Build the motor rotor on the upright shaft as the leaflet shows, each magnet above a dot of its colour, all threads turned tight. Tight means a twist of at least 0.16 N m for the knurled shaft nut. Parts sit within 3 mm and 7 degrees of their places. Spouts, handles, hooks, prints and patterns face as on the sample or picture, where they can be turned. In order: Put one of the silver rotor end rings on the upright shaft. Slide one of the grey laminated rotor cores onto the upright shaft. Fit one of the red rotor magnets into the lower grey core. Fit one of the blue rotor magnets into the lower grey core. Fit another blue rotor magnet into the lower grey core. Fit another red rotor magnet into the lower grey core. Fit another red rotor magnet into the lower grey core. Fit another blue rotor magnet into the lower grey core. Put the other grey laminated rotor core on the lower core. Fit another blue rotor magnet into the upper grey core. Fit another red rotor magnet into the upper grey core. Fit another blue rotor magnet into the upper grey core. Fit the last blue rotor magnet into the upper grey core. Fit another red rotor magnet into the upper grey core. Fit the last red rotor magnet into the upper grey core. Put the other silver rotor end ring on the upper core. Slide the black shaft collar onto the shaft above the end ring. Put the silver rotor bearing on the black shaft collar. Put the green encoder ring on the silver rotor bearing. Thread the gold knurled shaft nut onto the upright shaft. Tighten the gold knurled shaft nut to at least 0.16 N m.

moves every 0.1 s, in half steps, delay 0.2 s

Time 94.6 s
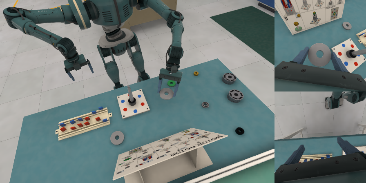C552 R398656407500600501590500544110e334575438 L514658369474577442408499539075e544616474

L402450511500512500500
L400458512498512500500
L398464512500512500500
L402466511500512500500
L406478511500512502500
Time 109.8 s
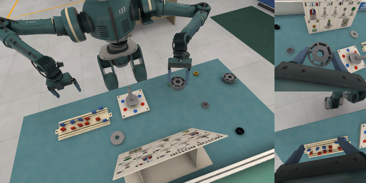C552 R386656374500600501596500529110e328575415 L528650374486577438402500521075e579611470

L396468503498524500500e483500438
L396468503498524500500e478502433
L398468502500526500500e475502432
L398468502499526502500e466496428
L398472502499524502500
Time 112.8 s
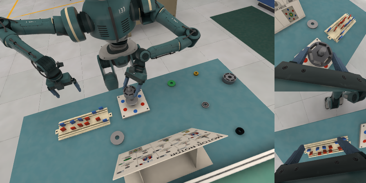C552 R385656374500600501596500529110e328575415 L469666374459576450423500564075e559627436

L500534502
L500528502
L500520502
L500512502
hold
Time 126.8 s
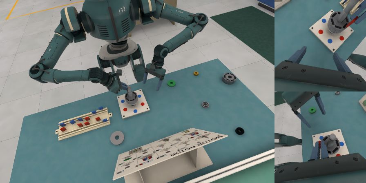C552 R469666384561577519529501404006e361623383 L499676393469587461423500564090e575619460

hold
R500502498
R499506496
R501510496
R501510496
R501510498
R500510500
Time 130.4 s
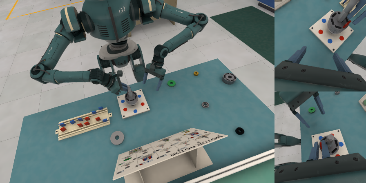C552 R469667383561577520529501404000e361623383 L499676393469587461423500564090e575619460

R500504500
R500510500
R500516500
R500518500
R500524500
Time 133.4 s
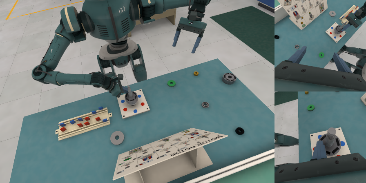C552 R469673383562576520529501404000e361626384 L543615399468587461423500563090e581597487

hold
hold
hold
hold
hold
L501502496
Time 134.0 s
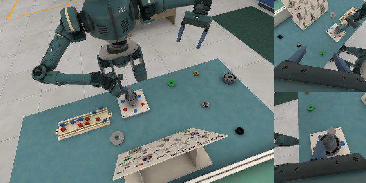C552 R469673383562576520529501404000e361626384 L546612400468586461423499564090e581596487

hold
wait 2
R482506502
R461498501
R435486495
R414478494500500500536
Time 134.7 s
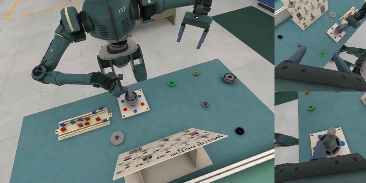C552 R467672382562576519529501404000e358625385 L546612399467586462423499563090e581597486

R405480480500500500500
R400490469
R400500462
R401506458
R402508454
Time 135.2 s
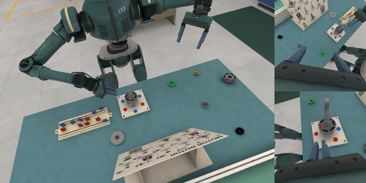C552 R443668377561577519529501404021e339617397 L546612399467586461423499564090e581596486

R402510454
R405510455
R404510453
R404510453
R405512455
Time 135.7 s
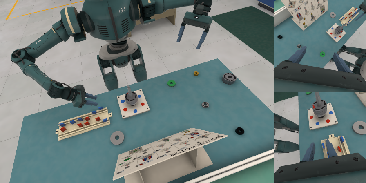C552 R416671365561577520529502404036e330612407 L546612399467586461423499564090e581596486

R402512454e494490508
R404510453e500492498
R407510455 L500502500
R405512455
R410516458
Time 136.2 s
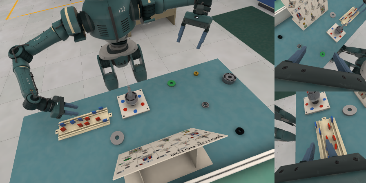C552 R389673353561576520529502404036e329610408 L546612399468586462423499564090e581597486

R418520460
R444522472
R470522485
R488514493
hold
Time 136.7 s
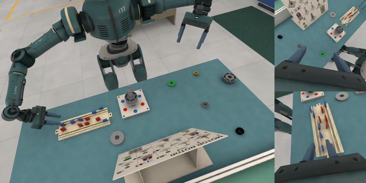C552 R369678343562576520529502404036e333614404 L546612399468586462423499564090e581596486

R500500500
hold
R500502500500500500483
R502512501
R504522501
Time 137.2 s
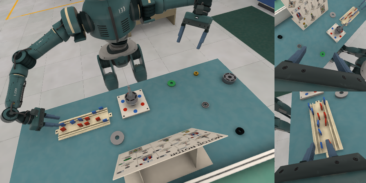C552 R368679343561577520529502404036e333614403 L546612399468586462423499564090e581596486

R502526501
R500526502
R500522502
R502518500
R502512500
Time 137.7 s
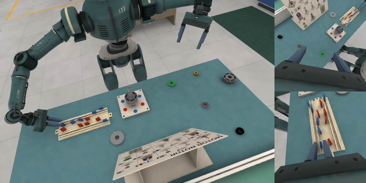C552 R368686343561576520529502404019e334617403 L546612399468586462423499564090e581596486

R500504500
hold
R498500500498500500481
hold
R500500500
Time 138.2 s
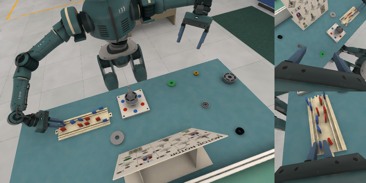C552 R369687343561576520529502404018e335618402 L546612399467586462423499564090e581596486

hold
hold
hold
R502482500
R506462501
R529448507
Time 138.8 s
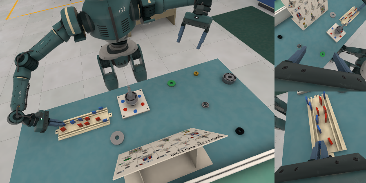C552 R369687343561577520529501404006e334617403 L546612399468586462423499564090e581597486

R555442513
R576452517
R589466520
R598476521501500498500
R600482521
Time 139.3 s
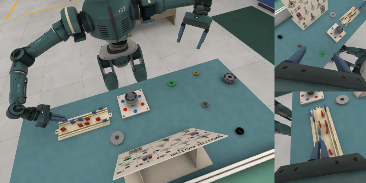C552 R382674346561577519529501404006e331612406 L546612399468586462423499564090e581597486

R600486521e512500483
R600488521 Le499496502
R600488523
R598488523
R600488523
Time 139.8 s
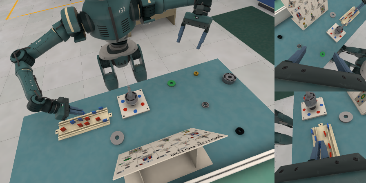C552 R409669352561577520529501404006e334613401 L546612399468586462423499563090e581596486

R602486521
R600486521
R598488523
R598488521
R596490522
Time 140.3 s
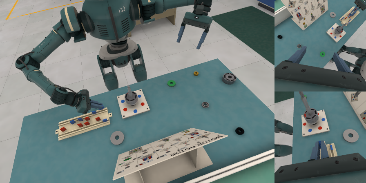C552 R437666358561577520529501404006e345617391 L546612399468586462423499564090e581596487

R594492522
R588496524
R582500523e558504469
R573504521
R554510518
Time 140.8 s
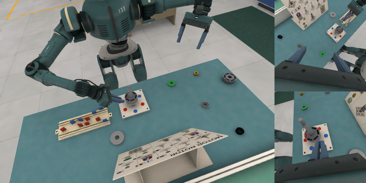C552 R462664364561576520529501404006e361620382 L546612399468586462423499564090e581596486

R534510514
R514508509
R505502503
R500500500
hold
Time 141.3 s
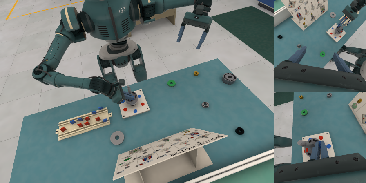C552 R473666368562576520529501404006e368621380 L546612399468586461423499564090e581596486

hold
R499504504500496500500
R499508506500492500500
R499510506
R501510504500496500500
R500510502
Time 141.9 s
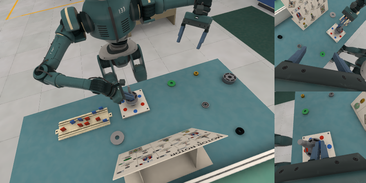C552 R473668369561576522532501405006e368622380 L546612399467586462423499564090e581596486

R500512500
R500512500
R500512500
R500514500
R500514500
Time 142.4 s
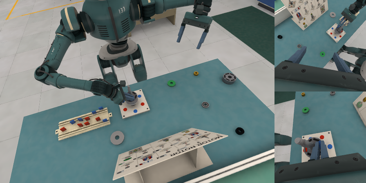C552 R473670369561576522533501406006e369623380 L546612399468586461423499564090e581596486

R498512500
hold
hold
R500500500500500500500
hold
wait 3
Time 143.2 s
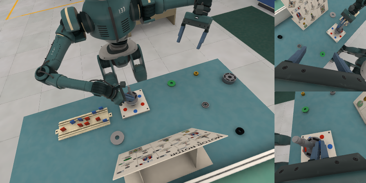C552 R473671369561576522533501406006e368624380 L546612399468586462423499563090e581596486

R500500500500500500510
R500500500500500500506
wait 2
R500496500
R500488500500500502500
R500482500
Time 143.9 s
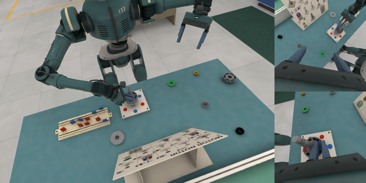C552 R473671369561576522533501406012e368624380 L546612399468586462423499564090e581596486

R502480501
R502484500
R500492500
hold
hold
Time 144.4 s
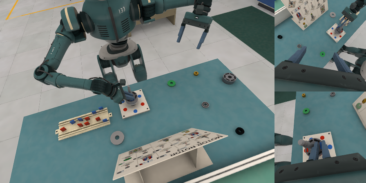C552 R473667369561576522533501406012e369622380 L546612399468586462423499564090e581596486

R500500500500500500488
hold
hold
hold
R500502500
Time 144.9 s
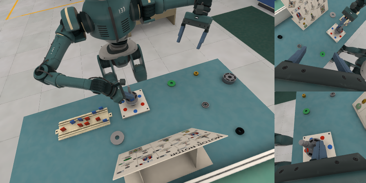C552 R473667369561576523533501406000e369622380 L546612399468586462423499564090e581596486

R500510500
R500516500
R500518500
R500524500
R500526500
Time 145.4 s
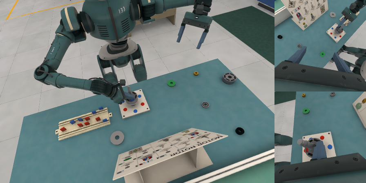C552 R473669369561576522533501406000e369623380 L546612399468586461423499564090e581596486

R500524502
R500522502
R500520500
hold
R500514500
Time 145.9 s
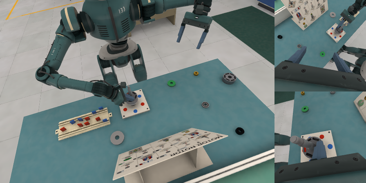C552 R473673369561576523534501406000e369625380 L546612399468586461423499564090e581596486

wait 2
R487506491
R472496478
R446486466
R427476454498500500536
R412482460500496500500
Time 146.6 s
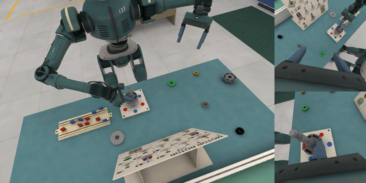C552 R465671364561576523534501406000e365624381 L546612399467586462423499563090e581596486

R405490465500494500500
R399500473500494500500
R400506477500494500500
R398510479500492500500
R397512482500492500500
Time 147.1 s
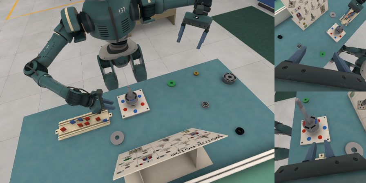C552 R441669357560576525538501407035e350620389 L546612399467586461423499564090e581596486

R397512482500492502500
R399512483500492502500e467482525
R399512483500494500500
R399512481500494500500
R399514481500492500500
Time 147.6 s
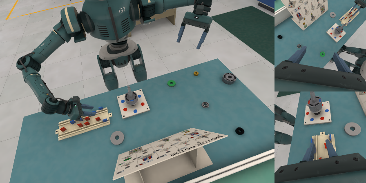C552 R410673351558576530545501411036e340616396 L546612399467586461423499564090e581596486

R401514483500492502500
R407516483500494502500
R416520485500494500500
R440524490
R470522495
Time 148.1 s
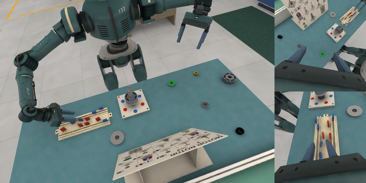C552 R385677347556576534550501414036e337616399 L546612399467586462423499564090e581596486

R489514498499498502500
hold
hold
hold
R500510500500498500483
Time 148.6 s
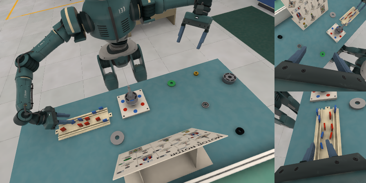C552 R383680347555576534551501414036e337617399 L546612399468586462423499563090e581596486

R500520500500496500500
R500526500500496500500
R498526500
R498524500500498500500
R500520500
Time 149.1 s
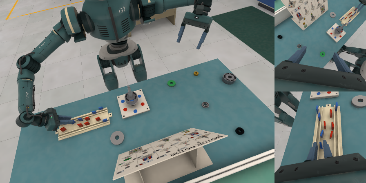C552 R383684347554576535553501415019e339619398 L546612399468586462423499564090e581596486

hold
hold
R500500500500500500481
hold
hold
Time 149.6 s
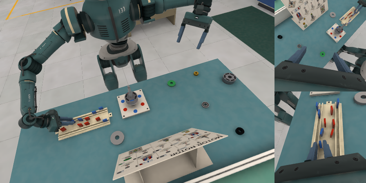C552 R383687347554576535554501416018e340620397 L546612399468586462423499564090e581596486

hold
hold
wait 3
R500482500
R502462500500498500500
R509438504500494500500
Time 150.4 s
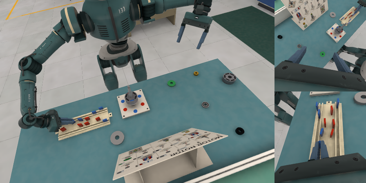C552 R383687347554576536554501416006e340620397 L546612399468586462423499564090e581596486

R523424509500488500500
R545426516500482500500
R567438523502478500500e510480483
R583458527502476500500e521492476
R591474529502474500500e531506474
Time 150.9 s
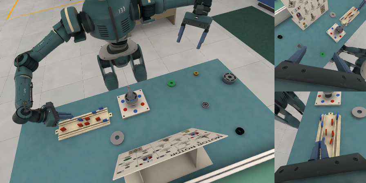C552 R390670349550577541562501422006e339614396 L546612399468586462423499564090e581596486

R594488531500474498500e540512468
R594494531500474498500e543508467
R594496531500474500500
R593496529500474500500
R596496530500474500500
